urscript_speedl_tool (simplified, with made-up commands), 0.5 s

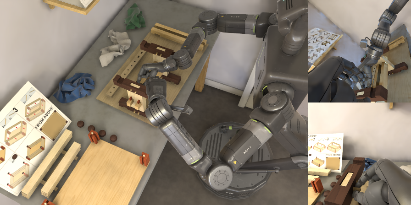R -90 1008 777, -51 68 -52, -83 -24 50, 0, tips 15 39 124, 16 58 126, 7 45 63, -10 43 56, -22 42 51. L -12 891 642, -13 90 42, -6 42 -91, 41, tips 15 -19 125, 21 -74 126, 5 -75 126, -13 -75 121, -27 -77 110. Base. Camera 1223, -3 83 55, 100 3 0

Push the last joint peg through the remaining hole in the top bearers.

right: speedl(in_tool([0.000, 0.000, 0.000, 0.00, 0.00, 0.00]), a=5)
right: rq_move(244)
right: set_thumb([-0.001, -0.009, 0.000])
right: set_index([-0.002, 0.009, 0.000])
right: set_middle([0.000, 0.000, 0.000])
right: set_ring([0.000, 0.000, 0.000])
right: set_little([0.000, 0.000, 0.000])
left: speedl(in_tool([0.000, 0.000, 0.000, 0.00, 0.00, 0.00]), a=5)
left: rq_move(147)
left: set_thumb([0.000, 0.000, 0.000])
left: set_index([0.000, 0.000, 0.000])
left: set_middle([0.000, 0.000, 0.000])
left: set_ring([0.000, 0.000, 0.000])
left: set_little([0.000, 0.000, 0.000])
set_base([0.000, 0.000, 0.000])
